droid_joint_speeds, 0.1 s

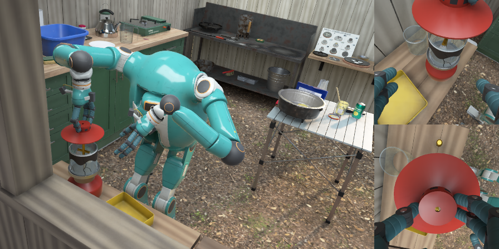R joints 116 36 -67 73 100 -104 -134, 526 -24 317, -1 -1 -100, -95 -30 1, 45, tips 0 -31 145, 12 31 146, -12 31 146. L joints 58 56 -17 129 -105 81 -77, 463 104 260, 39 -56 -73, -82 -58 0, 113, tips 0 66 146, 12 -65 147, -12 -64 147. Torso joints 446. Base. Camera 1249 728 912, -79 -38 -48, -49 86 13

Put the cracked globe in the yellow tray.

[-0.06, 0.20, 0.05, 0.28, 0.04, -0.02, 0.08, 0.76, 0.000, 0.000, 0.000, 0.000, 0.000, 0.000, 0.000, 0.000, 0.000, 0.01, 0.00, 0.00, 0.00, 0.00, 0.00, 0.01, 0.10, 0.000, 0.000, 0.000, 0.000, 0.000, 0.000, 0.000, 0.000, 0.000, 0.000, 0.000, 0.000, 0.00]
